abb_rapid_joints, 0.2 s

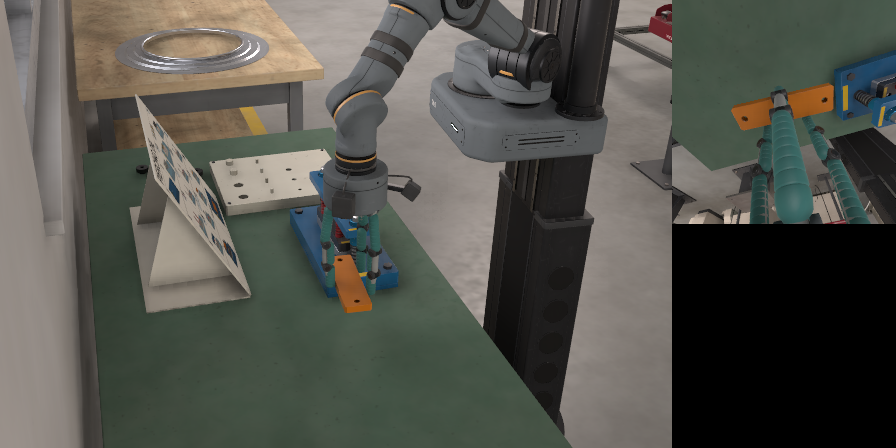R joints -91 60 48 89 -13 50 -12, 415 379 133, 0 0 -100, 50 -86 0, 63. Torso joints 854. Base. Camera 685 1518 879, -18 -86 -48, -98 20 1
MoveAbsJ [-91.4,59.9,48.1,89.1,-12.7,49.8,-12.0], vmax, fine, tool0;
g_MoveTo 62.6;
Set_torso [853.8];
Set_base [0.0,0.0,0.0];

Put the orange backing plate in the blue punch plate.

MoveAbsJ [-90.7,62.2,39.7,94.6,-13.8,53.3,-17.0], vmax, fine, tool0;
g_MoveTo 53.3;
